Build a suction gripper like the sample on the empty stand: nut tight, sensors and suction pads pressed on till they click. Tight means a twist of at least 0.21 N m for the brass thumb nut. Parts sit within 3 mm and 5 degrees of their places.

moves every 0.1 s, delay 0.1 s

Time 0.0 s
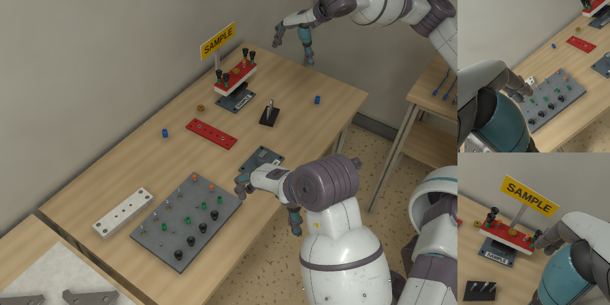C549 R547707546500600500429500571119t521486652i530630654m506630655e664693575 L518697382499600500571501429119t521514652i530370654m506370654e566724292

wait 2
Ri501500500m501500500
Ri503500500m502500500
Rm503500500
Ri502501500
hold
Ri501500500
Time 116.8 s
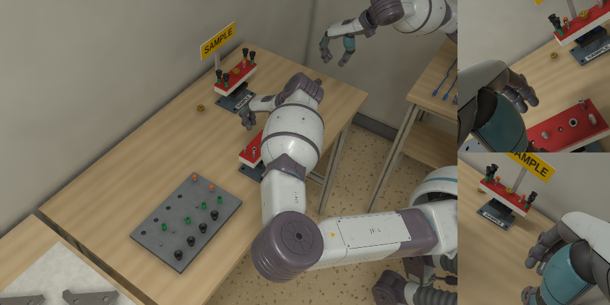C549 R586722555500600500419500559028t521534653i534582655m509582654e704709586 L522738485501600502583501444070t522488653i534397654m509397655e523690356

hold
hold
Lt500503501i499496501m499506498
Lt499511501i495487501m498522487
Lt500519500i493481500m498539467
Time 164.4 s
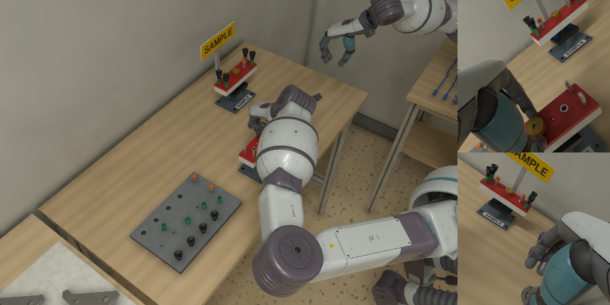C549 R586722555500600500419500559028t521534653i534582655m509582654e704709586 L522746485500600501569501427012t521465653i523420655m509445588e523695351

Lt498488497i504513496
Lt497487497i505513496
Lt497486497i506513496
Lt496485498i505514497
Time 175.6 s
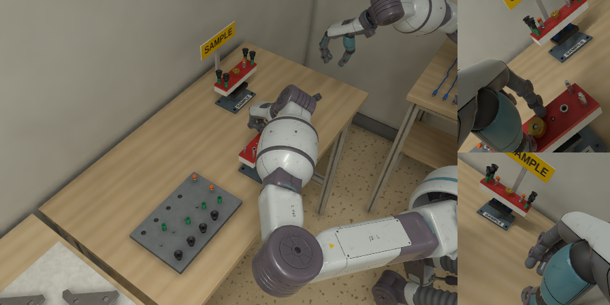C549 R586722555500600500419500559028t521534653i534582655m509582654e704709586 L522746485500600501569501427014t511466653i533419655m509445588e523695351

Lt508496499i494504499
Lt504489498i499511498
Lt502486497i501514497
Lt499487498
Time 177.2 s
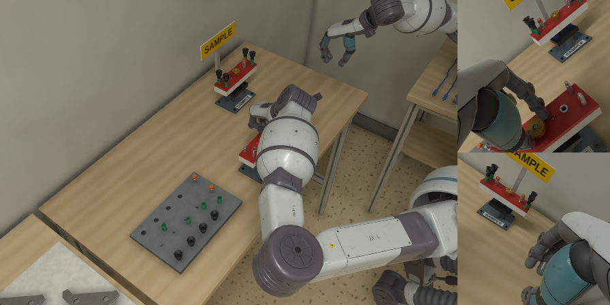C549 R586722555500600500419500559028t521534653i534582655m509582654e704709586 L522746485500600501569501427001t502458653i542427655m509445588e523695351

Lt510509500i491491500
Lt517510500i485491500
Lt516507500i485494500
Lt510500499i491501499
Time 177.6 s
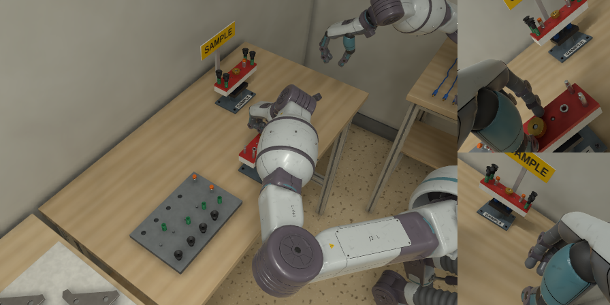C549 R586722555500600500419500559028t521534653i534582655m509582654e704709586 L522746485500600501569501427016t515467653i530417656m509445588e523695351

Lt505492498i497509498
Lt502486497i500514497
Lt499487497i501513497
Lt498488498i502512497
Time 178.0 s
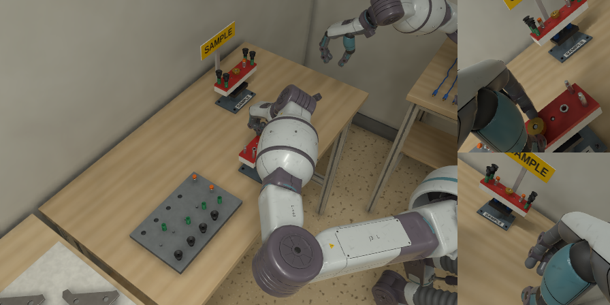C549 R586722555500600500419500559028t521534653i534582655m509582654e704709586 L522746485500600501569501427012t521465652i523420655m509445588e523695351

Lt497487498i504513497
Lt496487498i505513497
Lt496486498i506514497
Lt496485498i505514497
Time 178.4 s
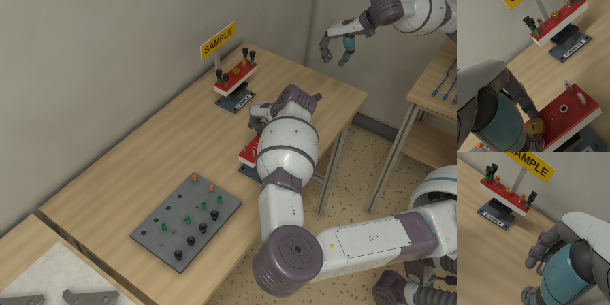C549 R586722555500600500419500559028t521534653i534582655m509582654e704709586 L522746485500600501569501427011t516464653i528421655m509445588e523695351

Lt497484498i504515497
Lt499484498i502515496
Lt501484498i501515496
Lt497497500i504503500
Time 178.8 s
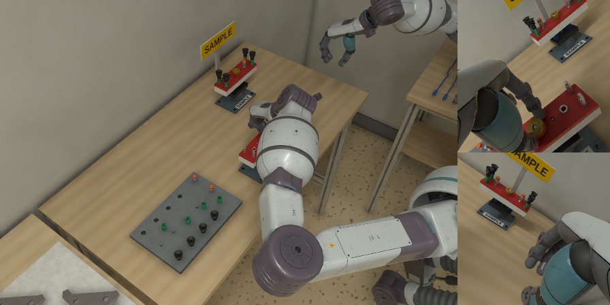C549 R586722555500600500419500559028t521534653i534582655m509582654e704709586 L522745485500600501569501427003t507459653i537426655m509445588e523695351

Lt495500500i504500500
Lt495502500i504498500
Lt499504500i500496500
Lt507508500i494492500
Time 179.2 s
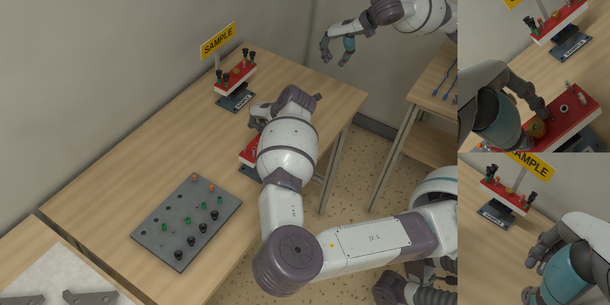C549 R585722555500600500419500559028t521534653i534582655m509582654e704709586 L522746485500600501569501427003t501459653i542426655m509445588e523695351

Lt515510500i487491500
Lt517509500i484492500
Lt512503499i488498499
Lt506495499i494506499
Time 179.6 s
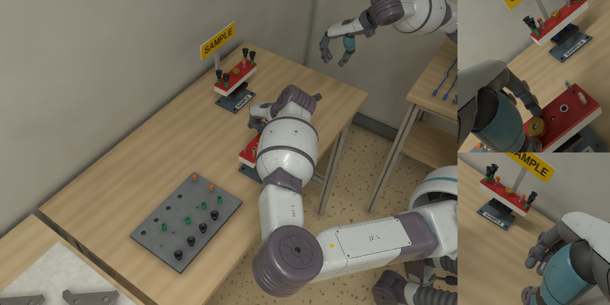C549 R586722555500600500419500559028t521534653i534582655m509582654e704709586 L522746485500600501569501427018t518469653i527416655m509445588e523695351

Lt503488498i499512498
Lt502486498i501514498
Lt499488497i503513497
Lt498488497
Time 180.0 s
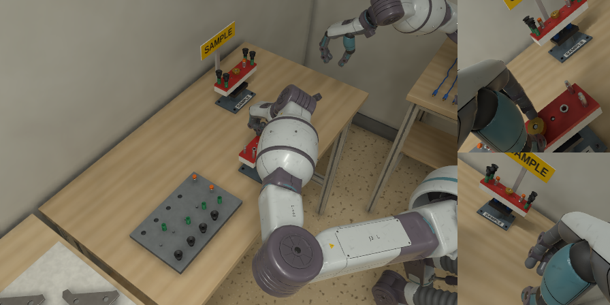C549 R586722555500600500419500559028t521534653i534582655m509582654e704709586 L522746485500600501569501427012t521465653i523420655m509445588e523695351

Lt497487497i505513496
Lt496486497i505513496
Lt496485497i506514496
Lt497484498i505515497
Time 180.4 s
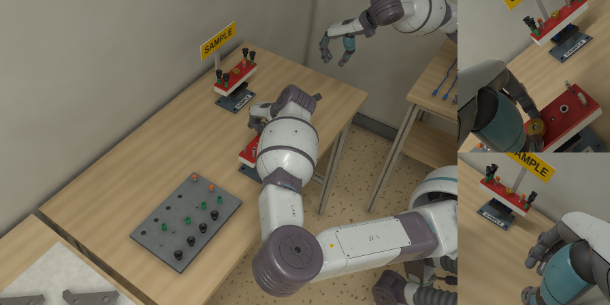C549 R586722555500600500419500559028t521534653i534582655m509582654e704709586 L522746485500600501569501427010t515464653i529422655m509445588e523695351

Lt498483498i504515496
Lt499484498i501515496
Lt501485498i499515496
Lt495498500i503502500
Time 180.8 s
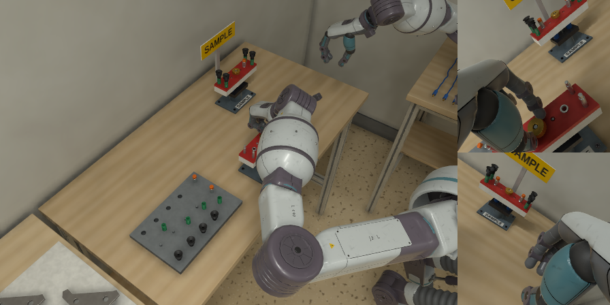C549 R586722555500600500419500559028t521534653i534582655m509582654e704709586 L522746485500600501569501428002t507458653i538426655m509445588e523695351

Lt494501500i505499500
Lt496503500i503497500
Lt503507500i497493500
Lt511509500i489491500
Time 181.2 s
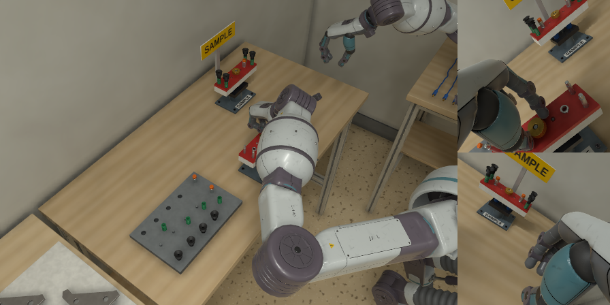C549 R586722555500600500419500559028t521534653i534582655m509582654e704709586 L522746485500600501569501427004t502459653i543426655m509445588e523695351

Lt517509500i484491500
Lt515505500i486496500
Lt509498499i492503499
Lt504491498i498510498
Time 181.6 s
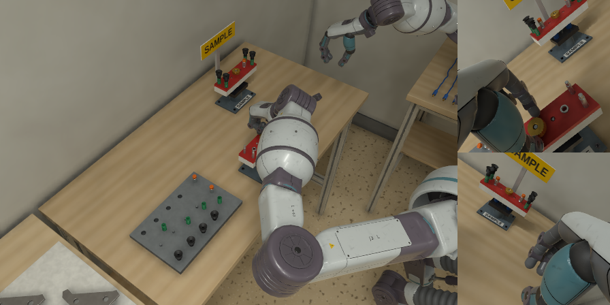C549 R586722555500600500419500559028t521534653i534582655m509582654e704709586 L522746485500600501569501427017t520468653i525416655m509445588e523695351

Lt502486497i501514497
Lt499487497i502513497
Lt498488497
Lt497487497i503513497
Lt496486498i505513497
Lt495485498i506514497
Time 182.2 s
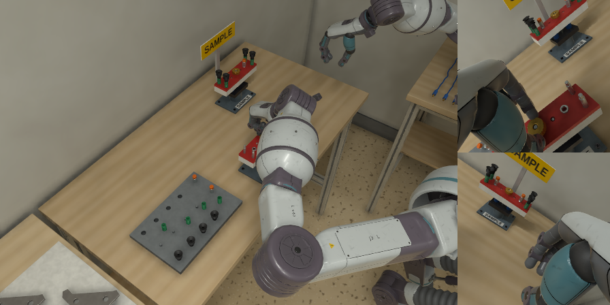C549 R586722555500600500419500559028t521534653i534582655m509582654e704709586 L522746485500600501569501427012t519465653i525421655m509445588e523695351

Lt495484498i506515497
Lt495483497i504516496
Li502516496
Lt499483497i500515496
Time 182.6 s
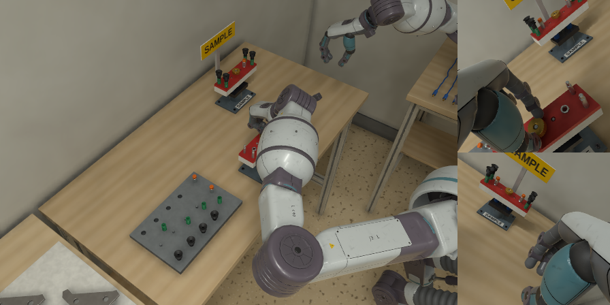C549 R586722555500600500419500559028t521534653i534582655m509582654e704709586 L522746485500600501569501428006t511461654i536424655m509445588e523695351

Lt501488499i499511497
Lt497493499i501506498
Lt493498499i504499500
Lt493500499i504497500
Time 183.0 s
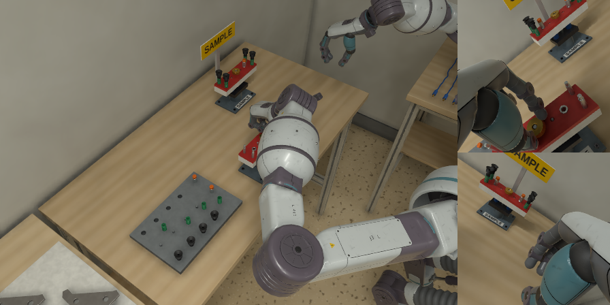C549 R586722555500600500419500559028t521534653i534582655m509582654e704709586 L522745485500600501569501428003t507460654i540428655m509445588e523695351

Lt500504499i499493500
Lt509509500i491491500
Lt516510500i484491500
Lt516507500i485494500
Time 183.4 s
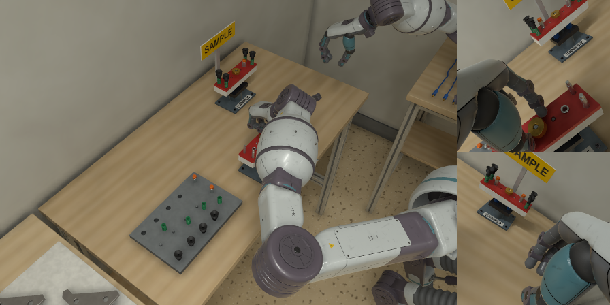C549 R586722555500600500419500559028t521534653i534582655m509582654e704709586 L522746485500600501569501427012t509464653i536420655m509445588e523695351

Lt499499500i501500500m500500501
Lt503501500i496498500m500500504
Lt503501500m499500505
R499500499t500499500i500501500m500501500 Lt506501500i495500500
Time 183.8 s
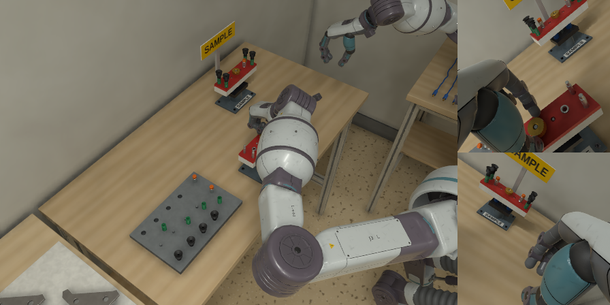C549 R586722555500600500419500559028t521534653i534582655m509582654e704709586 L522746485500600501569501427017t517468653i527416655m509445591e523695351

R494501493500497500500t500495500i500504500m500505500 Lt503503500i497497500m500500501
R486502485500493500500i500505500 L500499500t501504500
R477504476500489500500 L500491500
R470506469500486500500e470503498 L497483498
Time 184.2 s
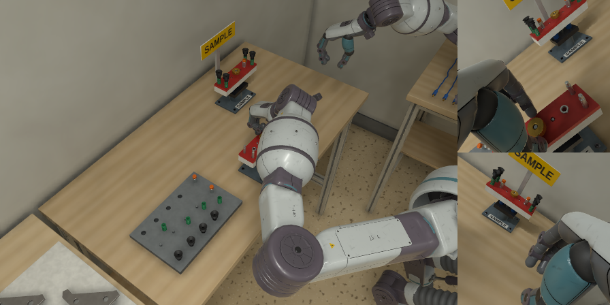C549 R582722551500600500416500553036t521530653i534587655m509587654e698710586 L522745485500600501569501427022t521471653i522413655m509445593e524695351

R467506464500485501500e465502496 L488477490500502500500
R466506462500484501500e465501495 L478477481499503499500
R465506461500483501500 L470482474499504499500
R464506461500483501500 L465487470500505500500
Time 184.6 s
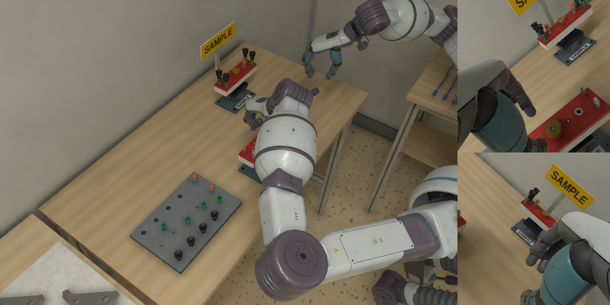C549 R567725535500600500405500532038t521529653i534588655m509587655e682710584 L516736479501600501567500425024t521473653i522412655m509445593e526696344

R465508461499483501500 L462491469500505500500
R465507462499484501500e462505489 L462491469500505500500
R465507463499484501500 L463491469500505500500
R465506462500483501500 L463490468500505500500
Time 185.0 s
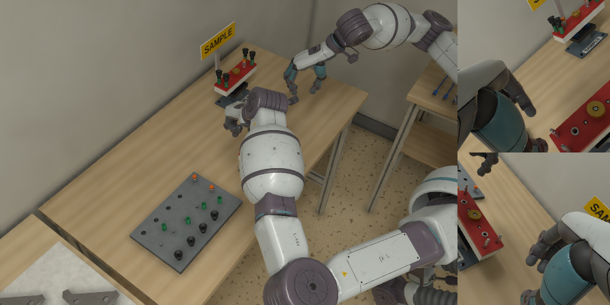C549 R552728518499600500400499508038t521529653i534588655m509587655e665713579 L500732466501600501560500420024t521473653i522412655m509445593e530702333

R465506462500483501500 L463490468500504500500e506514486
R465506462500484501500 L463491469499504500500
R465507463499484501500e462505480 L463492469499505500500
R466507463499483501500e464505479 L463490470500505500500
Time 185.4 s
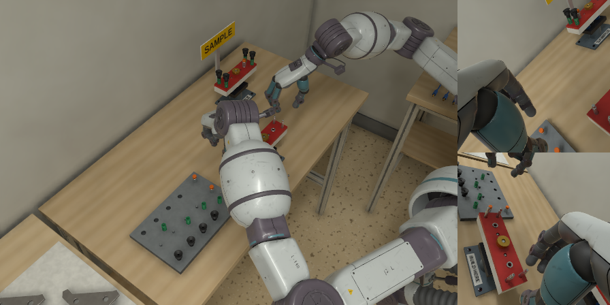C549 R537730502499600500401499483038t521529653i534588655m509587655e647715571 L484728452501600500555500416024t521473653i522412655m509445593e533706328

R468509464499484501500 L465490470500505500500
R470512468500486501500 L467491472500504500500
R481517480500491501500 L474494478500503500500
R492518492 L482496486499502501500
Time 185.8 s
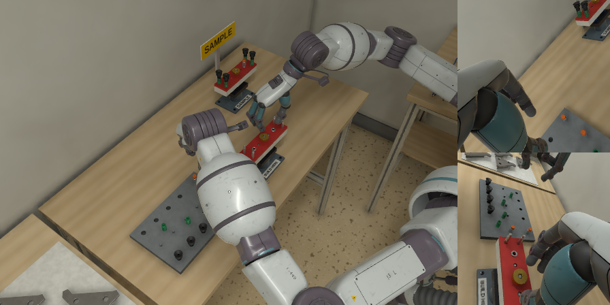C549 R523735487499600499408499461038t521529653i534588655m509587655e634719562 L469724439501600501549500413024t521473653i522412655m509445593e534707326

R499512500 L491497494499501501500
R501504501
hold
L500501499
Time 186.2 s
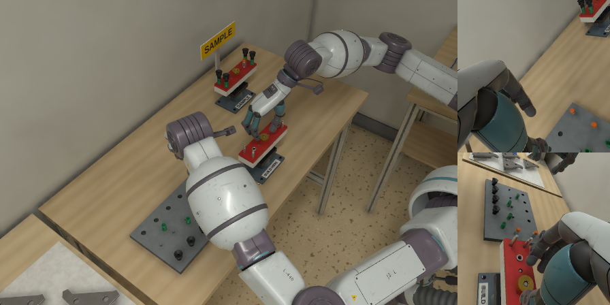C549 R522739487498600499408498460038t521529653i534588655m509587655e634722562 L465723437501600500548500412024t521473653i522412655m509445593e534707326

hold
hold
R501507501500499500500
R502514501
